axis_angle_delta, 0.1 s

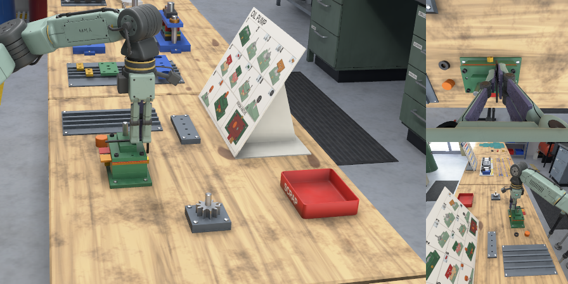R 684 11 93, 0 0 -100, -10 -100 0, 4. Base. Camera 388 -1304 668, 31 86 -40, 95 -32 4

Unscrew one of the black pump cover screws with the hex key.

position: 0.0 0.0 1.0; rotation: 1.00 0.00 0.06 0.2; gripper: 0.0
